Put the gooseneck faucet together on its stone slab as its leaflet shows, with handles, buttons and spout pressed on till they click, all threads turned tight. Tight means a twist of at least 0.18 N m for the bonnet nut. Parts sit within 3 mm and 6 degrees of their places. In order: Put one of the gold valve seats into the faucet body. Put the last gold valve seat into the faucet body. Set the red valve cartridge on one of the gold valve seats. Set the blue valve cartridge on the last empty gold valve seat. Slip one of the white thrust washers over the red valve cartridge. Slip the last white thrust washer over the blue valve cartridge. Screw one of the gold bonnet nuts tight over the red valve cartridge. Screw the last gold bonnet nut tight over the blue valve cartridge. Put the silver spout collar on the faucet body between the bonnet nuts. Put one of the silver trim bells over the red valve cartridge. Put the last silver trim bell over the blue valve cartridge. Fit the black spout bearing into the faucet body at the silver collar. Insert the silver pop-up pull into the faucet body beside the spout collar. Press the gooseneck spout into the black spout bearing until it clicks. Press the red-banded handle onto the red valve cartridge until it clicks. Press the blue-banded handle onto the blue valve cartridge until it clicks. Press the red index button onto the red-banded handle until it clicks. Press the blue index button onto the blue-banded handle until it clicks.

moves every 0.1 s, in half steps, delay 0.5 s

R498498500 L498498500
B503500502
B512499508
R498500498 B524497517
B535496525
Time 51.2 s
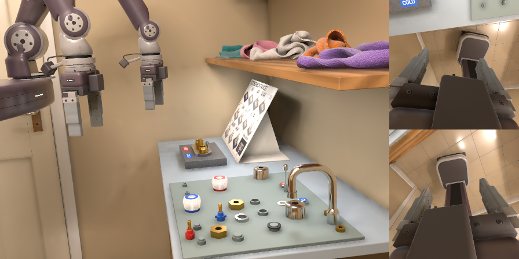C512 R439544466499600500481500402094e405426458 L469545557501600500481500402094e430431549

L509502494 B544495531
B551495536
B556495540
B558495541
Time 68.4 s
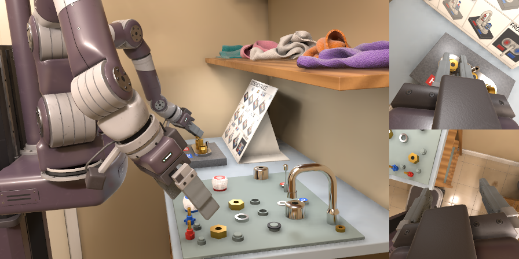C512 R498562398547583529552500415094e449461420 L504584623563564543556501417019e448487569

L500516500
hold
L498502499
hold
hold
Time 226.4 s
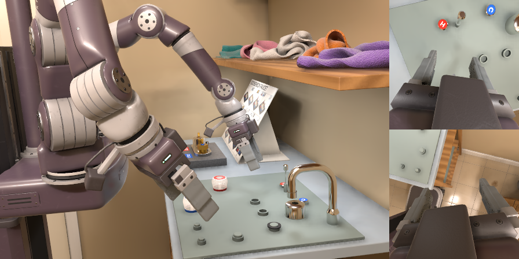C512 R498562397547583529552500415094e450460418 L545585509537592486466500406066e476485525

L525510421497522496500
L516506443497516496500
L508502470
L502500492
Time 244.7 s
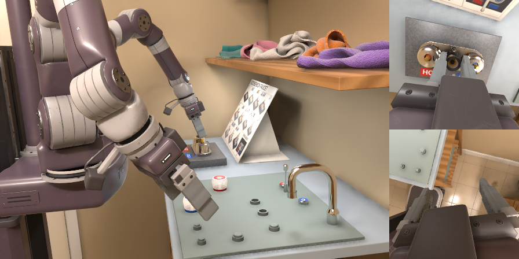C512 R498562398547583529552500415094e449460419 L506583610533594505512501401030e456480570

L498526499
L500528500
L500530500
hold
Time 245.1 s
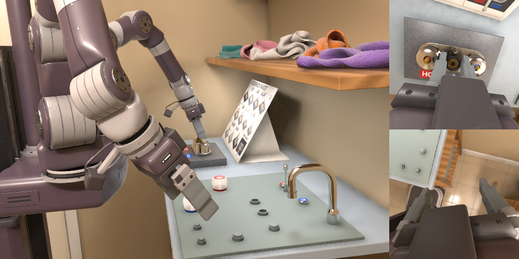C512 R498562398547583529552500415094e449460419 L506586610533594505512501401030e457482571

hold
hold
L500498500500500500510
L500498500500500500503
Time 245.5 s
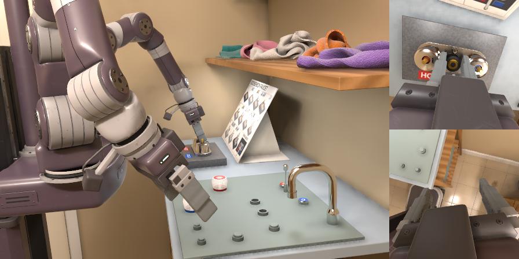C512 R497562397547583529552500415094e449460419 L506590610534594505512501401030e458485573

L500494500
L498472499
L500446496
L511434477504500497500
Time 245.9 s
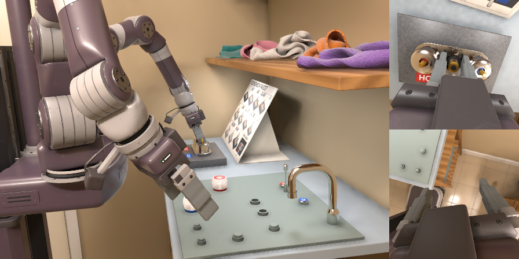C512 R498562398547583529552500415094e449460419 L506591611533594505512501401030e458485573

L525438452504502495500
L538454432504504495500
L547472416505508494500
L551488409504512491500
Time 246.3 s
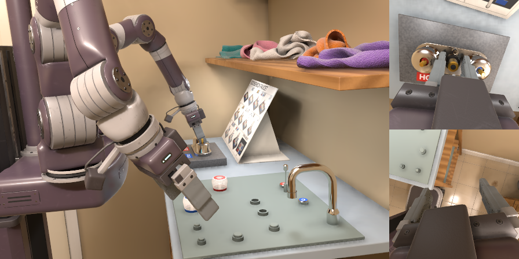C512 R498562398547583529552500415094e449460419 L506589610533594505512501401033e457483572

L551494409504512491500
L551496409503514490500
L552496407501514489500
L552498405501514489500
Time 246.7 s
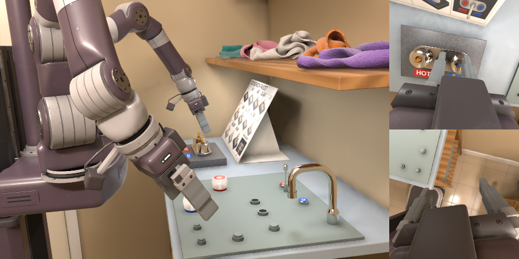C512 R498562398547583529552500415094e449460419 L511576601536593507511504401033e455475562

L552498407501512489500
L552496407499512488500
L551496405497512488500
L553496404495512487500
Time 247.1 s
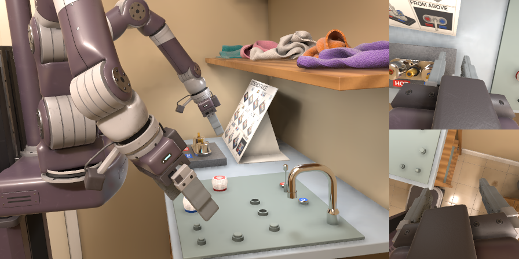C512 R498562398547583529552500415094e449460419 L524574579543590507501507400033e457473551

L552496405495512487500
L552496407495510487500
L552494405494510486500
L552494403494510486500
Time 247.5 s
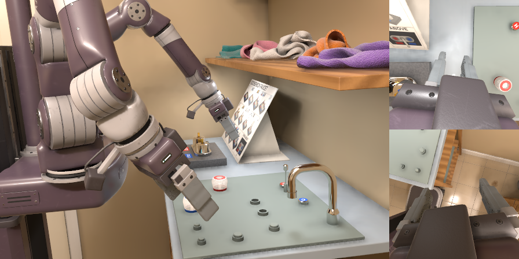C512 R498562398547583529552500415094e449460419 L534574561549587504494509401033e460474545

L550496406493508488500
L549502408491506487500
L549506413491504487500
L537512429492504489500
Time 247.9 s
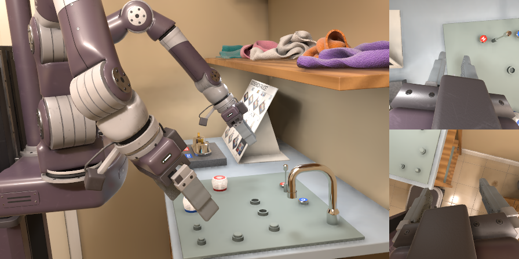C512 R498562397547583529552500415094e449460419 L547574538558581497486507401033e464479536

L524516454493502492500
L510510478
hold
L500498500
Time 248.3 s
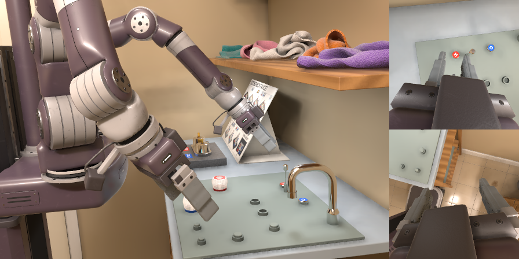C512 R498562397547583529552500415094e449460419 L557574520564576491482504402033e468484530

hold
hold
hold
hold
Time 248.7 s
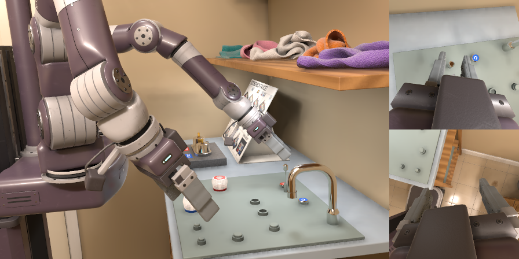C512 R498562397547583529552500415094e449460419 L563577509568572487481501402033e471492526

L496498503
hold
L498498504
hold
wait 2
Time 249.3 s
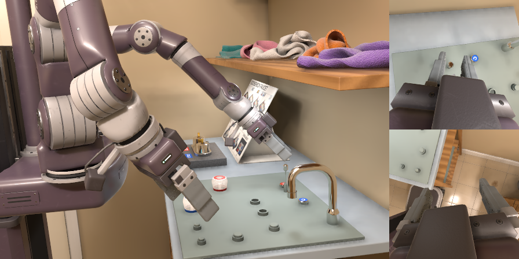C512 R498562397547583529552500415094e449460419 L563577508568572487481500402033e471492526

L496522503
L496542503
L498538504
L498526504
L496512503
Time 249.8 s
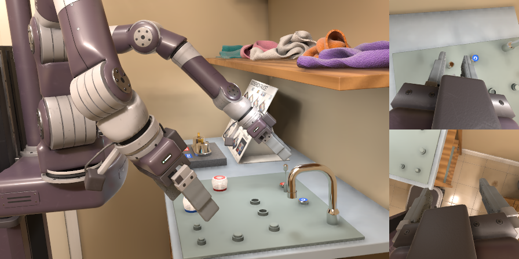C512 R498562397547583529552500415094e449460419 L563577509568572487481500402033e470492527

L497502501
hold
L499498502500500500467
hold
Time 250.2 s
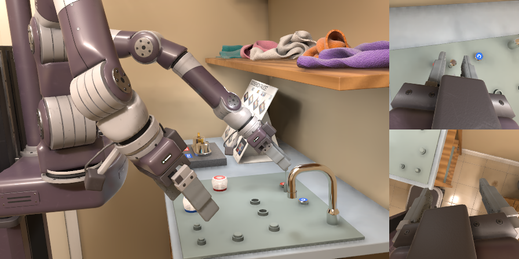C512 R498562397547583529552500415094e449460419 L563584509568572487481500402033e470499527

hold
hold
hold
hold
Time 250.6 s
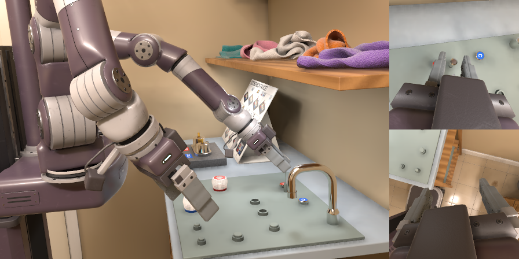C512 R498562397547583529552500415094e449460419 L563585509568572487481500402032e470501527

L497472501
L499448502
L499454502
L497472505500498500500
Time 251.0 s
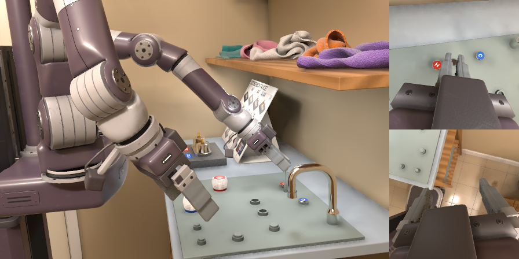C512 R498562397547583529552500415094e449460419 L563585509568572487481500402012e470501527

L488472525499494497500
L476466549500490496500
L462470573500486496500
L455478589501482498500
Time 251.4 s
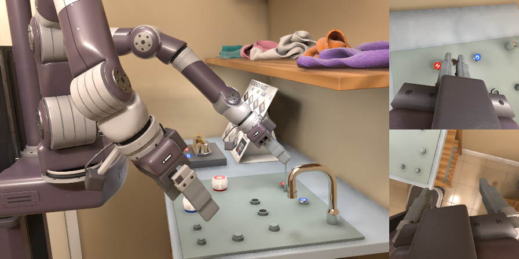C512 R498562397547583529552500415094e449460419 L563578509568572487481500402012e470495527

L451486596502480501500
L453490597502478505500
L459494585502480505500
L465494572502482505500
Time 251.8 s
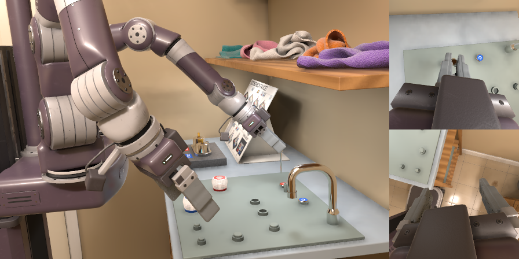C512 R498562397547583529552500415094e449460419 L560572516570570490486501401012e466490529

L464496569503482504500
L459494580501478503500e486474515
L453492593501476503500e489468519
Re500502500 L452490599500474500500e496462522
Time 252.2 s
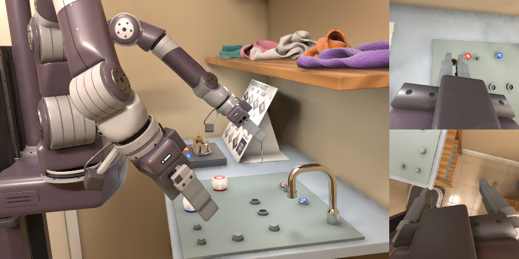C512 R498562397547583529552500415094e449460419 L550569536570571501500501400012e456486535

Re500502500 L451488601501472498500e498462523
Re500502500 L449494602500472500500e501466525
L449492602500470500500
L448490604501470498500
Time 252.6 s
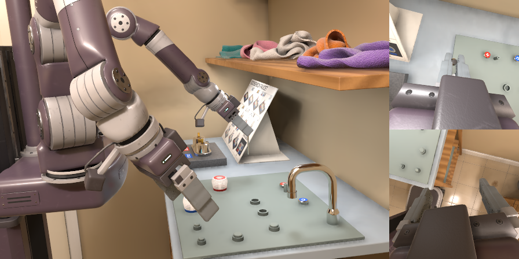C512 R498562397547583529552500415094e449460419 L541568552568573511515502401012e451481538

L448490604501470498500
L449490602501470498500
L449492602502472496500
L449498602501472498500
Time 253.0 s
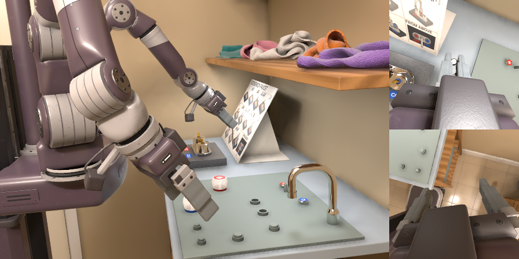C512 R498562397547583529552500415094e449460419 L531566573565572524534501406012e449474542

L450504594499474502500
L462516570499480502500
L475526541500488500500
L488518521500494500500
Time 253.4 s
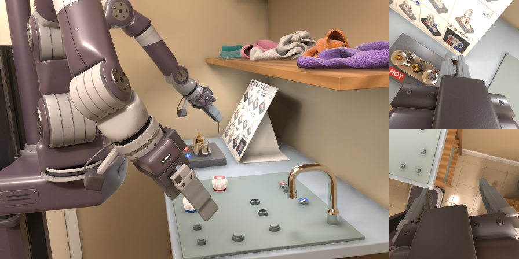C512 R498562398547583529552500415094e449460419 L521564594559571537553500415012e446473546

hold
hold
hold
hold
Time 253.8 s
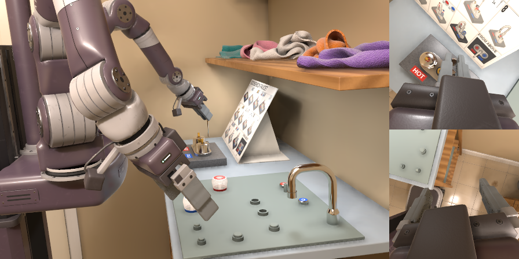C512 R498562398547583529552500415094e449460419 L512567611552572546566500425012e447475553

hold
L501500498
hold
hold
hold
